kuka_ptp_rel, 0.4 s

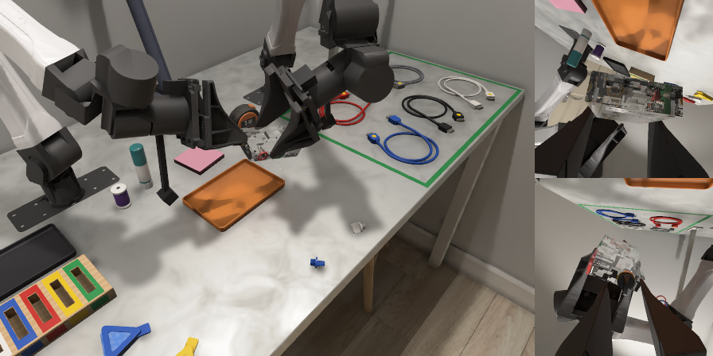R joints 20 -23 147 -10 37 -39, 321 -80 147, 24 94 -25, -93 16 -32, 36. L joints 31 30 79 61 27 -62, 346 -29 127, -39 -81 -44, 92 -31 -25, 60. Camera 738 -427 513, -54 54 -64, 72 69 -2

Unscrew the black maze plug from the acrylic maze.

R: PTP_REL {A1 -5.37, A2 9.23, A3 -5.46, A4 0.30, A5 -4.62, A6 47.86}
L: GRIP(49.4)
